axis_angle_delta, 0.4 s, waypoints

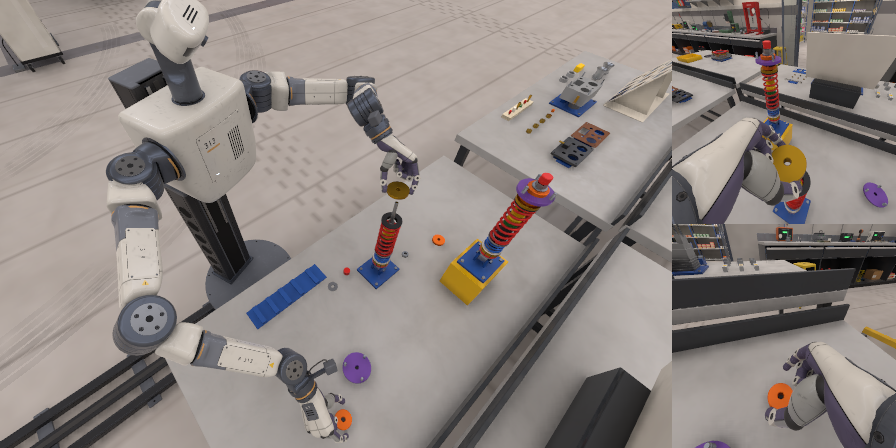R 718 -365 50, 47 33 -82, 57 -82 0, 41, tips 15 9 124, 15 85 125, 6 44 75, -10 40 66, -22 39 59. L 601 125 398, 24 -52 -82, -91 -42 0, 36, tips 15 -12 124, 15 -81 125, 7 -45 64, -10 -42 57, -22 -41 52. Base. Camera 721 -455 987, -28 54 -80, 87 49 3

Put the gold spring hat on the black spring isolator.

right position: 0.0 0.0 0.0; gripper: 4.1; thumb: 0.0 0.1 0.0; index: 0.0 0.0 0.0; middle: 0.0 0.0 -0.1; ring: 0.0 0.0 -0.1; little: 0.0 0.0 -0.1
left position: 0.9 -2.0 -1.9; rotation: 0.25 -0.26 0.93 0.1; gripper: 2.1; thumb: 0.0 -0.7 -0.1; index: 0.1 0.7 -0.1; middle: 0.0 0.0 0.0; ring: 0.0 0.0 0.1; little: 0.0 0.0 0.0
base: 0.0 0.0 0.0
